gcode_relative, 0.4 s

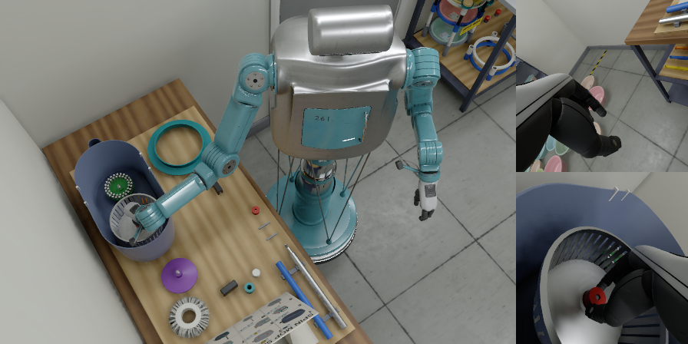R 300 -652 125, 1 0 -100, -73 -68 0, 13, tips 14 27 124, 15 66 125, 7 44 63. L 320 280 188, 0 0 -100, -99 -13 0, 22, tips 15 -21 124, 15 -72 125, 6 -43 74. Base. Camera 979 -244 1775, -46 0 -89, 3 100 -2

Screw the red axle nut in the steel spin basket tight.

T1 G91 G1 X0.1 Y0.8 Z0.5 A-0.2 B-0.2 C-18.8 S0.0
T1 M100 (thumb) -2.2 -12.5 2.8
T1 M100 (index) -1.4 10.4 3.0
